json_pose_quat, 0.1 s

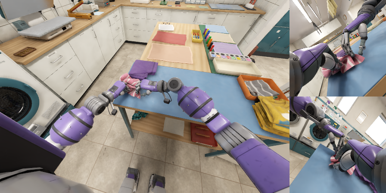R 475 121 37, 7 47 -88, 13 87 47, 16, tips 15 32 124, 21 63 125, 4 63 126, -13 64 121. L 483 202 39, 58 -19 -79, -75 25 -61, 0, tips 12 -43 125, 22 -48 125, 1 -50 127, -13 -47 122. Base. Camera 121 15 501, 58 13 -80, 21 -98 0
{"right": {"position": [0.475, 0.121, 0.037], "rotation": [0.015, 0.073, 0.967, 0.243], "gripper": 0.016, "thumb": [0.015, 0.032, 0.124], "index": [0.021, 0.063, 0.125], "middle": [0.004, 0.063, 0.126], "ring": [-0.013, 0.064, 0.121]}, "left": {"position": [0.483, 0.202, 0.039], "rotation": [0.191, -0.553, 0.767, -0.262], "gripper": 0.000, "thumb": [0.012, -0.043, 0.125], "index": [0.022, -0.048, 0.125], "middle": [0.001, -0.050, 0.127], "ring": [-0.013, -0.047, 0.122]}, "base": [0.000, 0.000, 0.000]}

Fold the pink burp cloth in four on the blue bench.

{"right": {"position": [0.475, 0.125, 0.028], "rotation": [0.016, 0.074, 0.967, 0.242], "gripper": 0.017, "thumb": [0.015, 0.031, 0.124], "index": [0.021, 0.063, 0.126]}, "left": {"thumb": [0.018, -0.073, 0.112], "index": [0.019, -0.032, 0.117], "middle": [0.004, -0.039, 0.121]}}
